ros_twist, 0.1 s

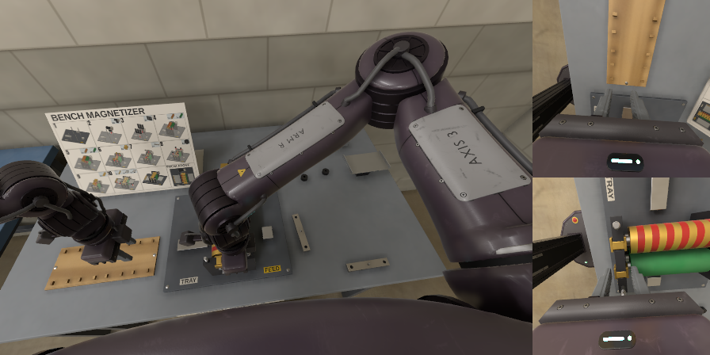R 292 43 950, 0 0 -100, 100 2 0, 35. L 349 328 942, 0 0 -100, 100 2 0, 33. Base. Camera 127 -6 1510, 58 -7 -81, -12 -99 0

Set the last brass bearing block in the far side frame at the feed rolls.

right_twist: {linear: {x: 0.000, y: 0.000, z: 0.000}, angular: {x: 0.00, y: 0.00, z: 0.00}}
right_gripper: {position: 0.040}
left_twist: {linear: {x: 0.000, y: 0.000, z: 0.000}, angular: {x: 0.00, y: 0.00, z: 0.00}}
left_gripper: {position: 0.033}
cmd_vel: {linear: {x: 0.000, y: 0.000}, angular: {z: 0.00}}
